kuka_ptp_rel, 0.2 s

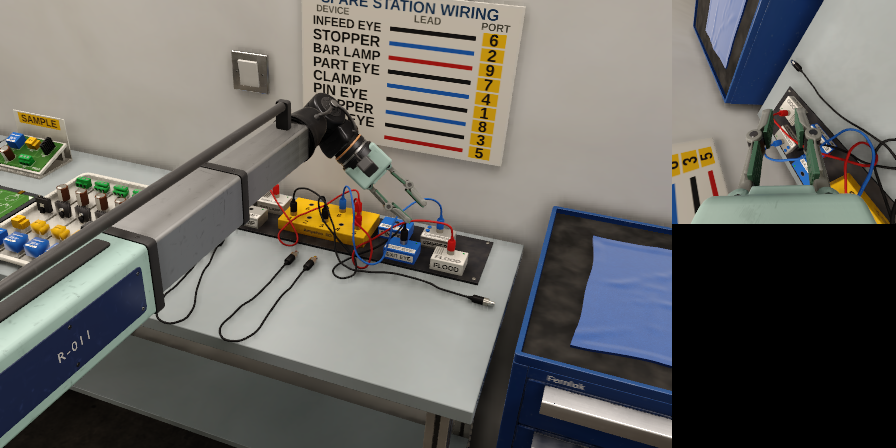R joints 1 89 185 185 -50 -84 -34, 899 -192 151, 8 -76 -64, -56 50 -66, 28. Torso joints 684. Base. Camera -130 -475 753, 79 33 -52, 39 -92 1

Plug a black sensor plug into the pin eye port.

PTP_REL {A1 2.14, A2 -0.73, A3 1.2, A4 1.2, A5 -2.96, A6 0.24, A7 -15.37}
